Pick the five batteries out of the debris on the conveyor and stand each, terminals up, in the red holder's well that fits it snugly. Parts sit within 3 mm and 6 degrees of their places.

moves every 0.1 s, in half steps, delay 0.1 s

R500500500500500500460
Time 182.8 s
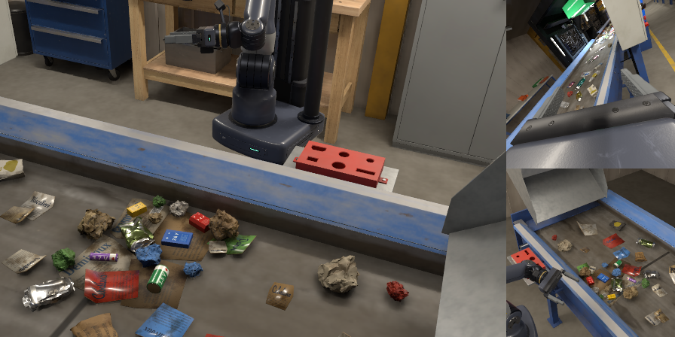C533 R446643631400509497500526596110e513594704

R499502484494502494460
R499504459486506489460
R500508432472516480461
R503514410458526472500
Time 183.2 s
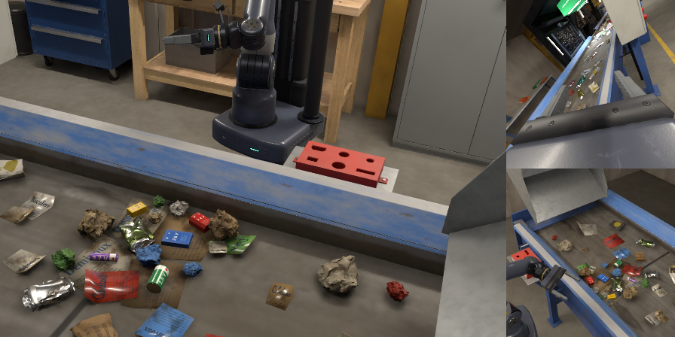C533 R446643625401515500505534594083e512593699

R505520400448534467500
R506522404444538466500
R505524414445540467500
R505524419446544469500
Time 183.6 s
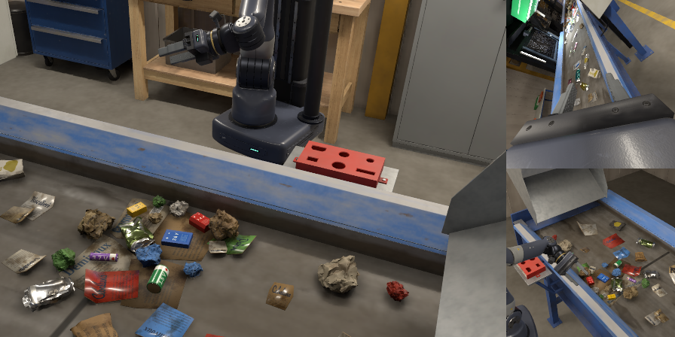C533 R448647604410541515539561569058e509589675

R506526424446546469500
R509528424446548469500
R509530426449550469500
R507532428453552470500
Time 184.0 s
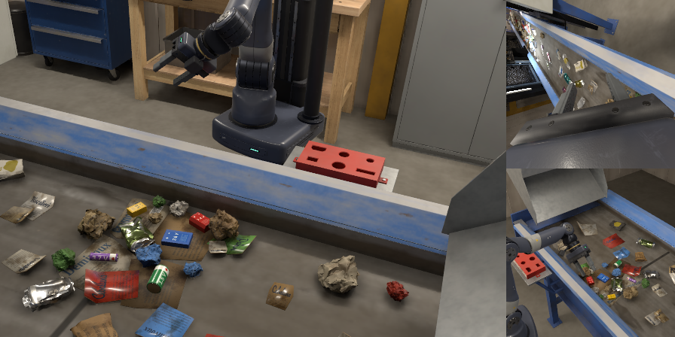C533 R449654587430568522572566521058e506591656

R509534426455552469500
R512538427458554466500
R513540428462556464500
R512542427466558463500
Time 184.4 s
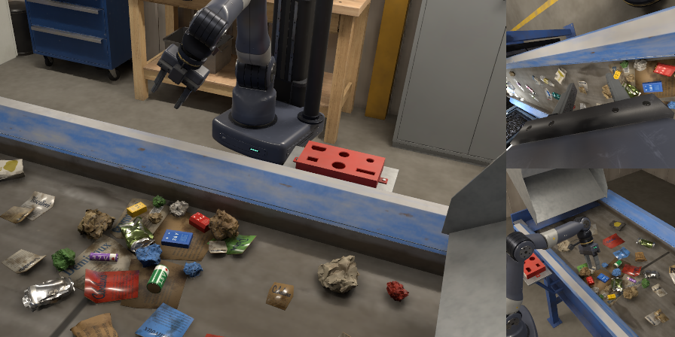C533 R452661570459589520584546469058e500596640

R512546427472560460500
R513550425475560457500
R514554427480562455500
R514556429487560453500
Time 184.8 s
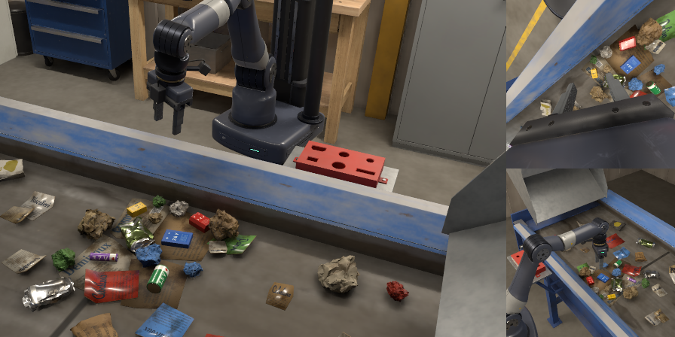C533 R455672553496599511568511427058e491605626

R514564429492558452500
R514570432497556449500
R514578435503556446500
R514586438507554442500
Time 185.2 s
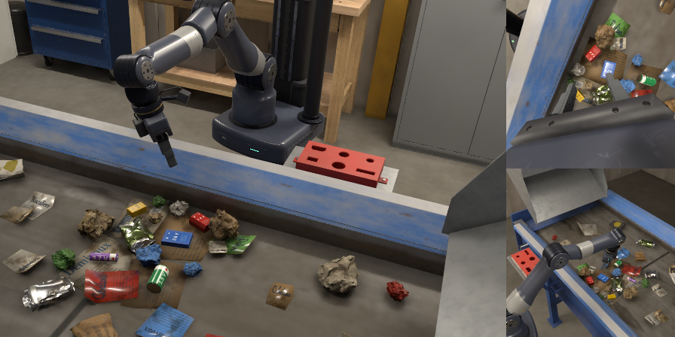C533 R458686537535594501530490405058e479620613

R514594443512548443500
R513596453514540446500
R510586465513532456500
R507564479510522470500
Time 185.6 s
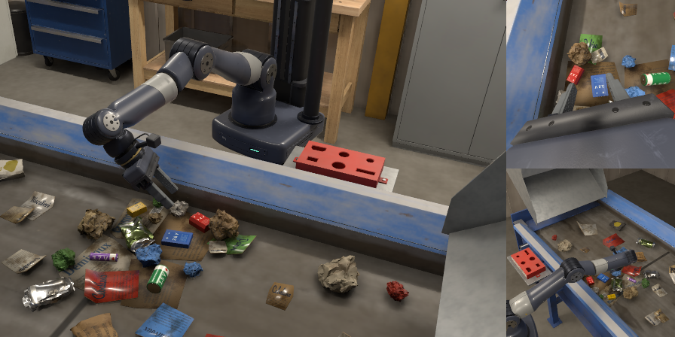C533 R460706525568573492493496400058e466645602

R506536492504512484500
R503516497
hold
hold
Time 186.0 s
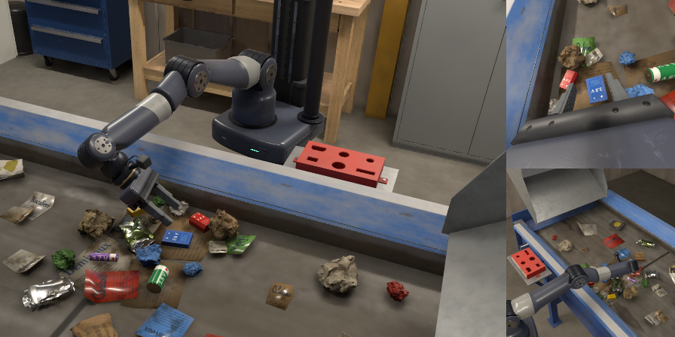C533 R461712523575566489485500401058e462656599

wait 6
R501496504
hold
R500498503
hold
